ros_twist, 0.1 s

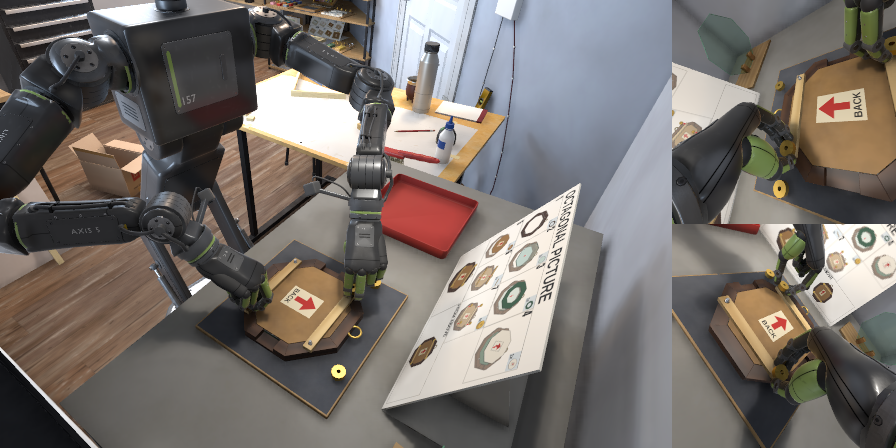R 456 -201 50, 0 -1 -100, 83 56 -1, 16, tips 16 31 124, 25 61 126, 6 62 124, -10 40 59, -21 40 53. L 576 -38 51, 0 1 -100, -65 76 1, 16, tips 14 -31 124, 24 -62 125, 6 -61 125, -10 -40 59, -21 -40 54. Base. Camera 876 -457 632, -50 59 -64, 75 67 4

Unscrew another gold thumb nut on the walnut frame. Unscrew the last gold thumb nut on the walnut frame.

right_twist: {linear: {x: 0.000, y: 0.000, z: 0.000}, angular: {x: 0.04, y: 0.01, z: 1.48}}
right_gripper: {position: 0.001}
right_thumb: {thumb_x: 0.000, thumb_y: 0.000, thumb_z: 0.000}
right_index: {index_x: 0.000, index_y: 0.000, index_z: 0.000}
right_middle: {middle_x: 0.000, middle_y: 0.000, middle_z: 0.000}
right_ring: {ring_x: 0.000, ring_y: 0.000, ring_z: 0.000}
right_little: {little_x: 0.000, little_y: 0.000, little_z: 0.000}
left_twist: {linear: {x: 0.000, y: 0.000, z: 0.000}, angular: {x: -0.04, y: -0.04, z: 1.39}}
left_gripper: {position: 0.001}
left_thumb: {thumb_x: 0.000, thumb_y: 0.000, thumb_z: 0.000}
left_index: {index_x: 0.000, index_y: 0.000, index_z: 0.000}
left_middle: {middle_x: 0.000, middle_y: 0.000, middle_z: 0.000}
left_ring: {ring_x: 0.000, ring_y: 0.000, ring_z: 0.000}
left_little: {little_x: 0.000, little_y: 0.000, little_z: 0.000}
cmd_vel: {linear: {x: 0.000, y: 0.000}, angular: {z: 0.00}}
